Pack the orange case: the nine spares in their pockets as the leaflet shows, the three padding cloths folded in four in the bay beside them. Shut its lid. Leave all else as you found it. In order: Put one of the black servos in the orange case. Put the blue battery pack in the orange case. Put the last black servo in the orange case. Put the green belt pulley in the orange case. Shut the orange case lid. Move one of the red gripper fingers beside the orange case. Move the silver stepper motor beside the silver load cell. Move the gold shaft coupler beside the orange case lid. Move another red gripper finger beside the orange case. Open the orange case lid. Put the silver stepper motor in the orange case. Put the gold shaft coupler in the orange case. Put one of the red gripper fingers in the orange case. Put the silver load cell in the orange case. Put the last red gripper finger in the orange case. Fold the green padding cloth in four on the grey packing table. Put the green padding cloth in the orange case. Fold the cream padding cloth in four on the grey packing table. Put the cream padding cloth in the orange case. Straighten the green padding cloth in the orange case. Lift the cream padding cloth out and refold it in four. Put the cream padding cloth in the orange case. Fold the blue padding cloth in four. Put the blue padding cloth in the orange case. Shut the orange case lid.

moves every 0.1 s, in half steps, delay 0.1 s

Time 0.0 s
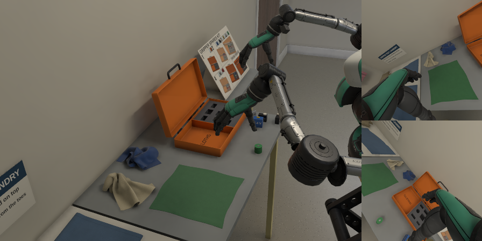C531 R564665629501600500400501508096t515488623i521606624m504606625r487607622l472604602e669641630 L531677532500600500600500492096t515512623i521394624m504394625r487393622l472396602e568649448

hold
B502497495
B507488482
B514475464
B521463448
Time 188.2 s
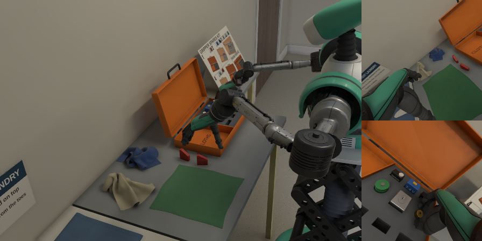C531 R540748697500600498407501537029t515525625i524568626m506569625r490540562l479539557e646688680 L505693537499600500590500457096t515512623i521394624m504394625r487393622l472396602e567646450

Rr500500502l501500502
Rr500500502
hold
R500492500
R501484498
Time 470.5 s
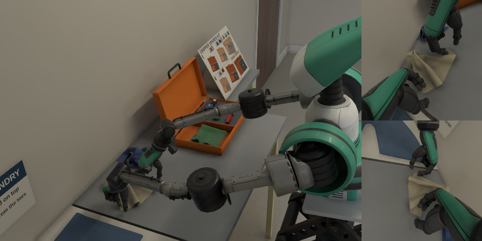C531 R456752562511599504407512465027t515526625i523567626m506568625r490540566l479539559e554683582 L429751528505599491544490411027t515474624i524432625m506433625r490460566l479461560e505684466

hold
R501500502 L500500500
R503502501 L502502499
R503506501 L504506501
R503508501 L504508501
R503508501 L504508501
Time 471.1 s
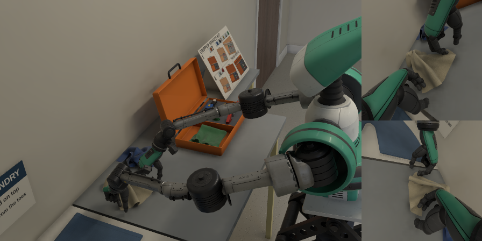C531 R457753562511599504407512465027t515526625i523567626m506568625r490540566l479539559e554683583 L430752528505599491544490411027t515474624i524432625m506433625r490460566l479461560e505684466

R504508501500502500500 L504506501
R504508501 L504504501
L503502501
R500502500
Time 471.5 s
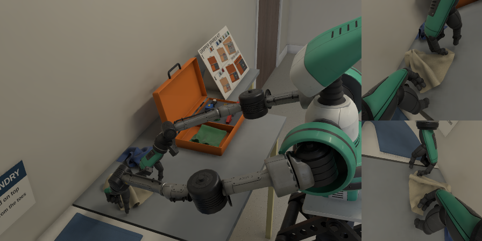C531 R457754562511599504407512466027t515526625i523567626m506568625r490540566l479539559e554684583 L431754528505599491544490411027t515474624i524432625m506433625r490460566l479461560e505685465

L500500500
hold
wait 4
R502500499 L500500500
R503502501 L500502500
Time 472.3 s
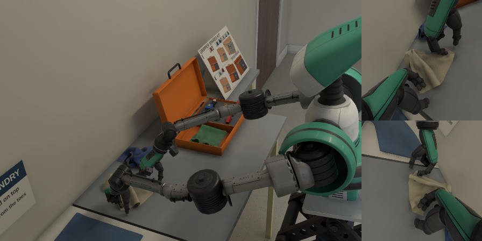C531 R457754562511599504407512466027t515526625i523567626m506568625r490540566l479539559e554684583 L431754528505599491544490411027t515474624i524432625m506433625r490460566l479461560e505685465

L502502499
R500504500 L502502499
L501502497
R502504499 L501504497500498500500
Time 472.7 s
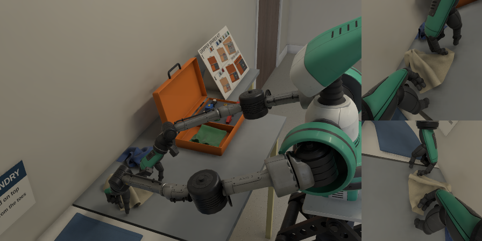C531 R457755563511599504407512466027t515526625i523567626m506568625r490540566l479539559e554684583 L431754528505599491544490411027t515474624i523432625m506433625r490460566l479461560e505685465

R509502508500506500500 L509504497500494500500
R519504513500512500500 L518504496498488501500
R525504517500516500500 L523502494497484499500
R525502517500518500500 L523502494499484498500
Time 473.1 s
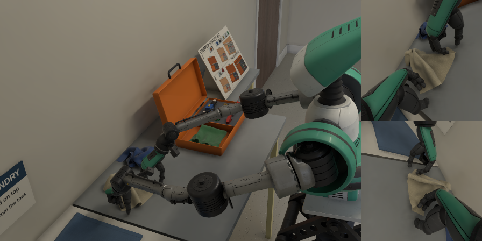C531 R459755564511599503405512470027t515526625i523567626m506568625r490540566l479539559e556685587 L432754528505600491548490413026t515474624i523433625m506433625r490460566l479461560e505685462

R523502518500518500500 L523502494499484498500i501500500
R522502516499516498500 L523502494500484500500
R524502515499516498500 L523502494500486500500
R524502515499518498500i501500499 L521502495499486498500
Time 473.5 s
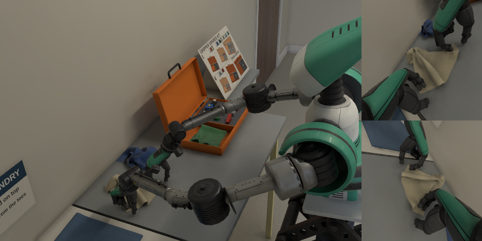C531 R464756567511599502402511481027t515526625i523567626m506568625r490540566l479539559e560684596 L437754527506599492557490419026t515474624i524433625m506433625r490460566l479461560e505684454

R522502516500518500500 L522502497499484498500
R522500516500516500500 L524502496499484498500
R522500516499516498500 L523502494500484500500m500499500
R522500516499516498500i499500501 L521502495498484501500i500499501
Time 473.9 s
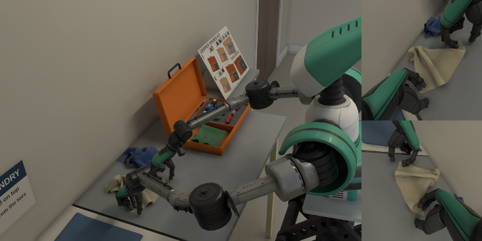C531 R468756569511599500401511493026t515526625i524567625m506567625r490540566l479539559e563684602 L441754526507599493566490425026t515474624i524433625m506433625r490460566l479461560e506683449

R522500516500516500500 L521500495497486499500i499499501
R522500516500516500500 L521500495499486498500
R522502516499518498500 L521502495499484498500
R522502516499518498500 L522502497500484500500
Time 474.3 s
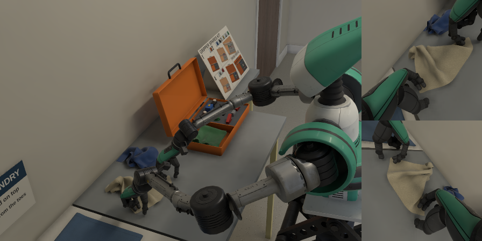C531 R473756573511599499401511504026t515526625i523567626m506568625r490540566l479539559e567683607 L445754525508599493573490433027t515474624i523432626m506432625r490460566l479461560e507683445

R522502516500516500500 L524502496498484501500m500501500
R522502516500516500500 L524502496497486499500i500500499
R522502516499516498500i501501500 L521502495499486498500
R522502516499516498500 L520502495499484498500i501500499
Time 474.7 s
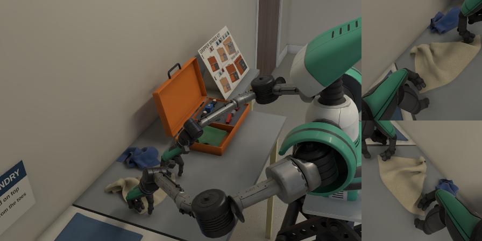C531 R477756575511599497402511516026t515526625i523567626m506568625r490540566l479539559e570683611 L450754524508600494580490441027t515474624i523432626m506433625r490460566l479461560e507682442

R522502516501516497500m500499500 L520500495500484500500
R520502514502516499500 L520500497500486500500
R512502511500510500500 L514500497500490500500
R505502503 Li500500501m500499500
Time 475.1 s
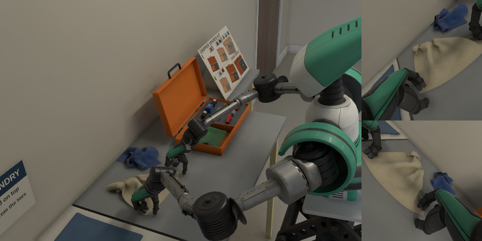C531 R481756578511599496404511527026t515526625i524567625m506567625r490540566l479539559e573684614 L454754523509600495586490450026t515474624i524433625m506433625r490460566l479461560e508683439

R503502501499502498500i499501500
hold
R500502500i499500500m500501501
hold
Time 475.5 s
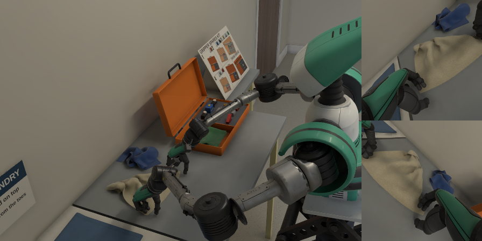C531 R482756579511599496405512530026t515526625i523567625m506567625r490540566l479539559e573684614 L455754523509599495587490452027t515474624i524433626m506432625r490460566l479461560e508683439

R500500500500498500500t500496500i500504500m501505501 L500500500500502500500t500504500i500496500m500496500
R500498500500494500500t500492500i500510500m501511500 L500498500500504500500t500508500i499490500m500493500
R499494498502490499500t500493500i500511500m501512500 L500492500500508500500t500507500i499489500
R499488498503484501500i500506500m500510500 L498486501500514500500i499490500m500496500
R499484498503480501500i501500500m500504500 L499484503501518502500i500497500
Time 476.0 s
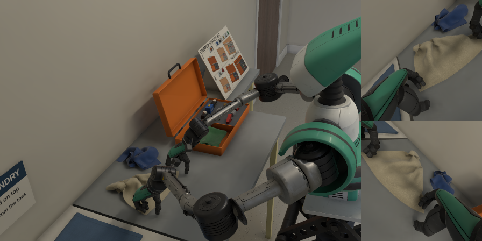C531 R482755579511599497404512526040t515520625i523575625m507575625r490540566l479539559e573683615 L455754523509599495585490449040t515480624i523425626m506426625r490460566l479461560e508682439

R498484501501474502500i500498500m499498500 L499486503503520501500i501502500
R496488499499470504500i500498500m499496500 L499490503503524501500
R496494499499468504500 L496494501503526503500
R496498499499466503500 L494498502503526503500
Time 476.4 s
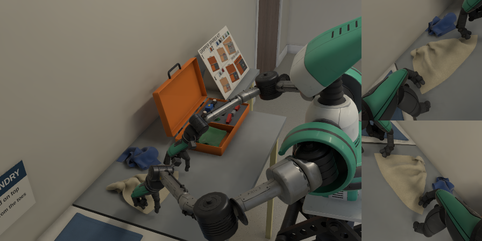C531 R482753579510600499401510509043t515518625i524576625m506577625r490540566l479539559e575682616 L454751524507600495578491437043t515482624i524423626m506425625r490460566l479461560e509681438

R496498499497466503500e504492505 L494500502505526503500i500501500
R496498499497466505500 L495500504504526501500
R496498499497466505500 L495500504504526501500
R496502499499466503500 L496500506505526503500
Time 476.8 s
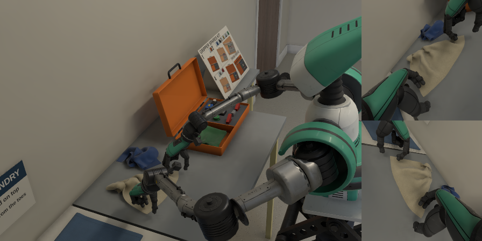C531 R480752579507600500401507486042t515518625i524575625m506575625r490540566l479539559e576681617 L453751524504600496565494424042t515482624i524425626m506425625r490460566l479461560e509681437

R496500499499466503500 L495500504503526503500
R496500499497466503500 L495498504503526503500
R496498499497466505500 L495498504505526503500
R496498499497466505500 L495498504505526503500
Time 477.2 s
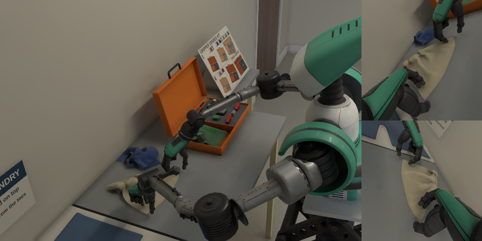C531 R480752578505600500407505463042t515518625i524575625m506575625r490540566l479539559e576682617 L452751525502600498550497413042t515482624i524425626m506425625r490460566l479461560e509682438

R496500499499464504500 L495500504504526501500
R496500499499466503500 L495500504503526501500
R496500499499468503500 L492500503503524503500e496502514
R496502499499472503500 L494502502503522503500
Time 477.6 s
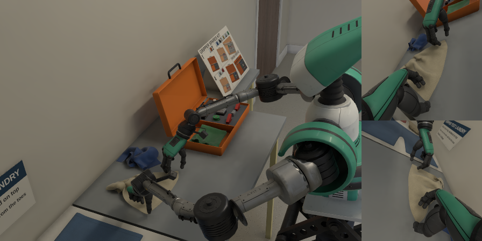C531 R478752578502600500419502442042t515518625i524575625m506575625r490540566l479539559e575685615 L451751526501600500533500406042t515482624i524425626m506425625r490460566l479461560e509684440

R497506499499478503500 L496506501503516501500
R500510500499486503500 L501510502502510499500
R500510500 L500508500
L500506500
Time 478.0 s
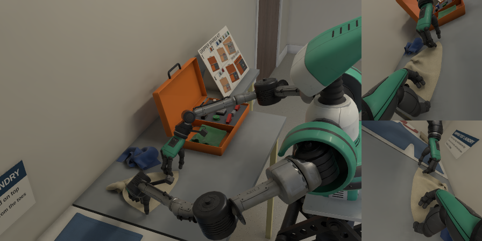C531 R478754578501600499429500429042t515518625i524575625m506575625r490540566l479539559e573687612 L450752527500600502522502402042t515482624i524425626m506425625r490460566l479461560e508685443

hold
R501500502
hold
hold
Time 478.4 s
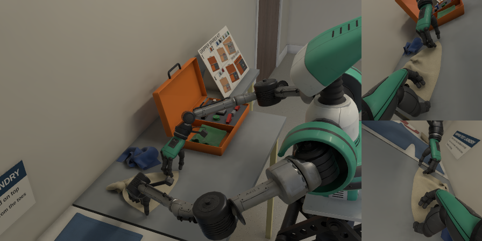C531 R478754578500600499430499429042t515518625i524575625m506575625r490540566l479539559e573688612 L450753527500600502521502402042t515482624i524425626m506425625r490460566l479461560e508686443

R500500500 L501500502
R500502500 L499502503
R498504501 L499504504
R499504503 L499506504501500502500
R499504503 L499506504
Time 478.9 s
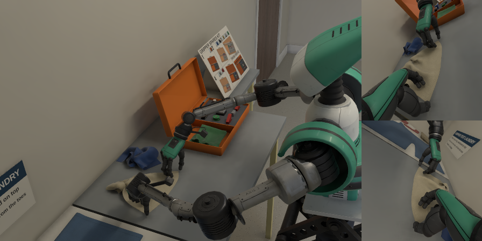C531 R477755579500600499429499429042t515518625i524575625m506575625r490540566l479539559e573688611 L450753527500600502521502402042t515482624i524425626m506425625r490460566l479461560e508686444

hold
hold
R500500500 L500500500
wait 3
L500500500
R500502500m501500500 L500502500
R500504500 L500504500
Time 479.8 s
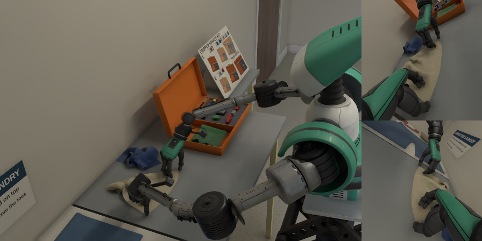C531 R477755579500600499429499429042t515518625i524575625m506575625r490540566l479539559e572688611 L449754528499600502521502402042t515482624i524425626m506425625r490460566l479461560e508686444

R500504500 L500504500
R500504500 L500504500
R500504500 L503506501
R499506498t500502500i500499500m499499500 Lt500498500i500502500m500501500
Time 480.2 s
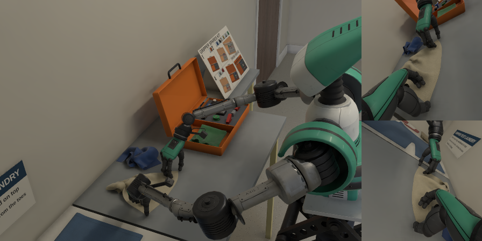C531 R477756579500600499429499429042t515518625i524575625m507575625r490540566l479539559e572689611 L449755528499600502522502402042t515482624i524425626m506425625r490460566l479461560e508687444

R497506497t501507499i500497500m499497499r500500499l500500499 L501504504t500492499i499505499m500504499r500500499l500500499
Rt501512498i500495499m499495499r500500497l500500497 L499506504t501487498i499507499m500506499r500500497l500500497
R496504495t501516497i500494499m500493498l501500497 L498506507500500500500t501484497i499507498m500507498l501500497
R497504497t501510498m500495499r500500497 L497504505t501488498i500506499m500506499r500500497
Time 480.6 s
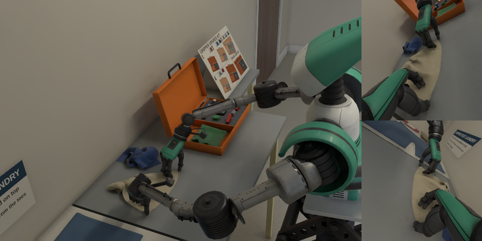C531 R477756579500600499429500429035t515522624i524573625m506573625r490540565l479539558e572689610 L449755528499600502521502402033t515477624i523429625m506428625r490460565l479461559e508687445

R497502497t501509498i499494499m500495499r500500497l501501498 L499502504t501492498i500505499m500505499r500500497l501499497
R497502499t500506499m500496500l500500498 L499502504t500495499i500504500
R497504497i500496500m500496500r500500497l500500498 L499502504t500496500i500504500m500504500r500500497
R497504497t500504500i500496500m500496500r500500497l500500498 L499504504t500497500i500503500r500500497l500500498
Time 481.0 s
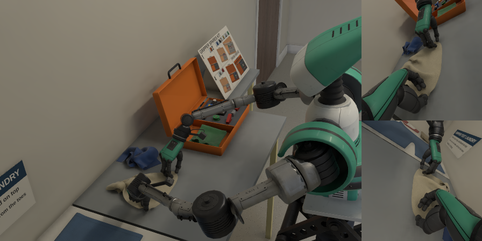C531 R476757578500600499430499429016t516535621i523566624m506566623r490540562l479540555e571689609 L449755529499600502522502402014t516464621i523436624m506435623r490460561l479460555e508687446

R497504497t500504499i500496500m500496499l500501498 L499504504t500497500i500503500m500503500l500500498
R497504497t500504499r500501497l500501498 L499504504t500496499i500504500m500504499r500499497l500500498
R497504497t500504499i500497500m500497500l500501498 L499504504t500496499l500499498
R497504497i500497500 L499504504i500503500m500503500
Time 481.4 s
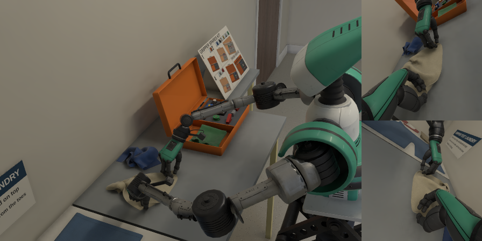C531 R475757577500600499429499429007t516540621i523562624m506561623r490540559l479540553e570689608 L449755530499600502522503402006t516461621i523440623m506439623r490460558l479460553e508687447

R497504497m500498500r500501499l500501499 L499504504t500497500i500502500m500502500r500499499
R497504497t500502500i500498500m500498500 L497504505i500502500m500502500l500499499
R497504497t500503500i500498500m500498500r499501499 L497504505t500497500i500502500m500502500r499498499
R497504497m500498500r499501499 L497504505t500496499m500503500
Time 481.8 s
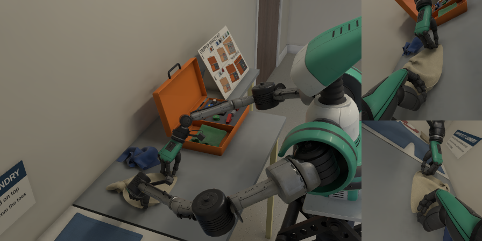C531 R475757576500600499429499429001t516542621i523558623m506558623r490541557l478541551e570689608 L449756531499600502522503402001t516459621i523444623m506442623r490459557l478459551e508687448

R497504497t500503500m500498500 L499504504t500495499i500502500
R497504497t500503499i500499500m500498500r500502499 L499504504m500503500
Lt500494498i499503500m500503499
Rt501503499i500499500m500498500 Lm500504499
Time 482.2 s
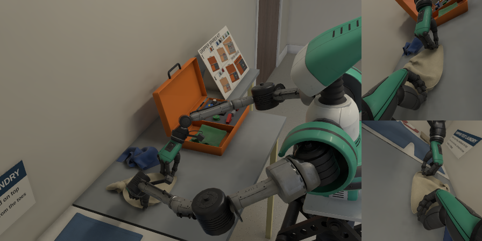C531 R474757576500600499429499429000t516544621i523556623m506556623r490542556l478541551e569689607 L448755532499600502522502402000t516459622i523444624m506443624r490457556l478458551e507687449

Lt500493498i499504499
Ri500499500
Rt501504499i500498500
Lm500504499
Rm500499500 Lt500492497i500504499
R500502500i500498500m500498500 L500504500
R500500500 L500502500m499504498
R500496500t501505499 L500498500
R500490500m500498499 L501494502
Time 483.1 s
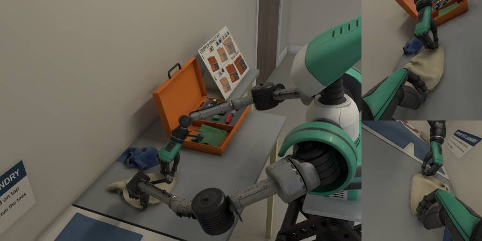C531 R474757576500600499429499429000t516545621i523554624m506553623r490543556l478541551e569689607 L448755532499600502522502402000t517459622i523445624m506444624r490457556l478458551e507687449

R500486500i499497499 L501488502i499505498
R501482502500502500500t500505498m500497499 L500484500
R499478503500508500500i499496499 L500478500
R497472503500514500500 L500474500500498500500
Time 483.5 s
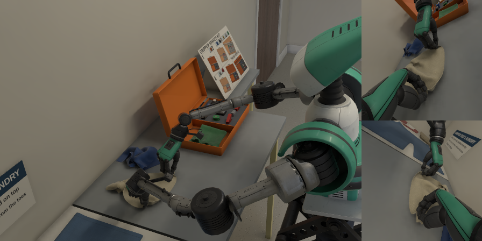C531 R474754576500600499429499430000t516546622i523555624m506553623r490543556l478541551e569688608 L448753532499600502522502402000t516459622i523445624m506445624r490457556l478458551e507687448

R495468504502520499500 L501468502497498499500
R494466506502522499500t499494503i501502501m500501502r500497510l501498508 L501468502497498499500
R495476504500516500500t499497503i501499501m500498502 L501476504
Rr500498509
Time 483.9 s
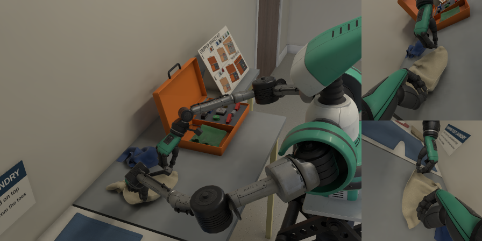C531 R473748577500600500420500440000t515543623i523555625m506553625r490541560l479540555e570685611 L448747533500600501523501403000t516459622i523445624m506445624r490457556l478458551e507684447

Rt500501500i500497500m500497500
Rt500501500i500497501m500499500l500500501
Rt500506498i499498499m500497498r500500499l500499500
Rt501512496i499496498m499494497r500500497l500500497
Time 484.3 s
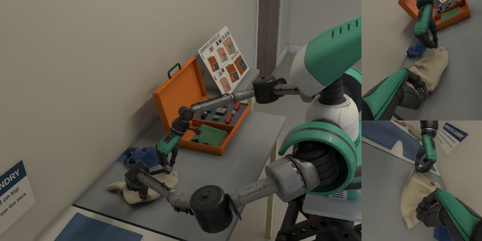C531 R473747577501600499419500441000t515542624i524553626m506552626r490540566l479539559e571684611 L448746533500600501523501403000t516459622i523445624m506445624r490457556l478458551e506684447

Rt501516494i498494496m499492496l501500497
Rt500506498i500498499m500496498r500500497
Rt500503499i500499500m500498499r500500497l501501498
Rl500500498
Rr500501498l500501498
Rm500497499
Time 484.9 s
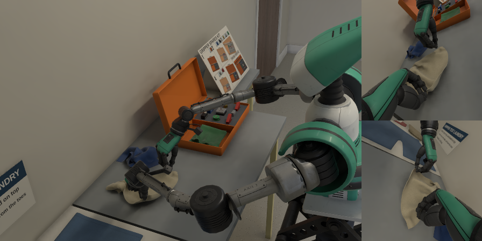C531 R473747577501600499419500441000t515544624i524553625m506551625r490540561l479540555e571684611 L448746533500600501523501403000t516459622i523445624m506445624r490457556l478458551e506684447

hold
hold
hold
hold
Rt500503499m500498499
Rl500500501
hold
Rm499498499
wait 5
Rt500504499m501497499
hold
hold
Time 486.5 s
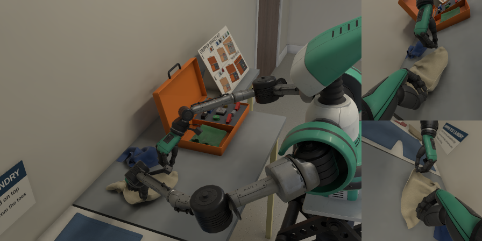C531 R473747577501600499419500441000t515544624i524553625m506551626r490541560l479540555e571684611 L448747533500600501523501403000t516459622i523445624m506445624r490457556l478458551e506684447

hold
Rt500503498
hold
Rm499498498
Rm499498499
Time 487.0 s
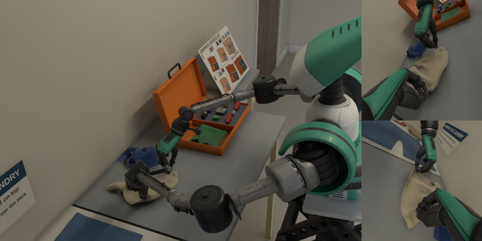C531 R473747577501600499419500441000t516543624i524553625m507550625r490541560l479540555e571684611 L448747533500600501523501403000t516459622i523445624m506445624r490457556l478458551e506684447

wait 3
R500500500500498500500t500503499m500499499
R502500499500494500500t500495501i500506501m500507501r500500501l500499501
R503502497500488500500t500480502i501519501m501518501r500499503l500499503
R503504495500484500500t499469501i501527500m500528500r500498504l500498503
